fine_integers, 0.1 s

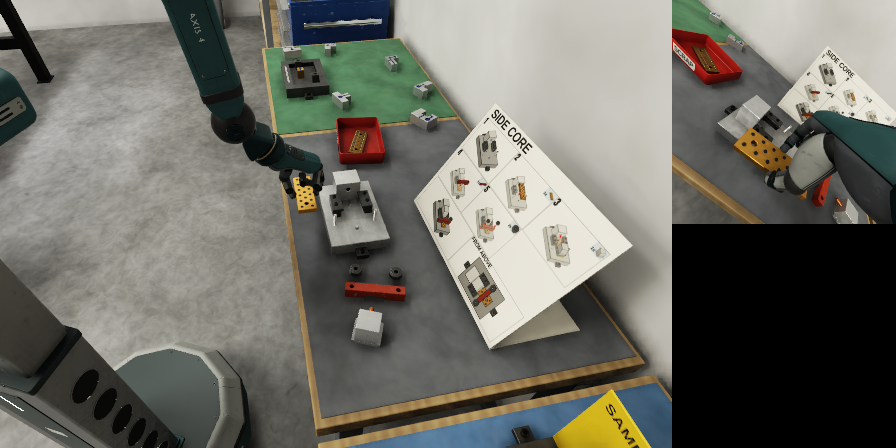R 343 -438 132, 6 2 -100, 44 -90 1, 21, tips 16 23 124, 14 72 125, 6 45 63. Base. Camera -272 -675 710, 67 18 -72, 26 -97 0
34297,-43795,13158,-30533,-7097,-952,2103,1581,2256,12450,1450,7178,12533,635,4539,6298,0,0,0

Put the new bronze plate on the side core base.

34179,-43790,13316,-30543,-7084,-959,561,1705,4108,11954,1773,5408,12061,637,4548,6299,-21,0,0
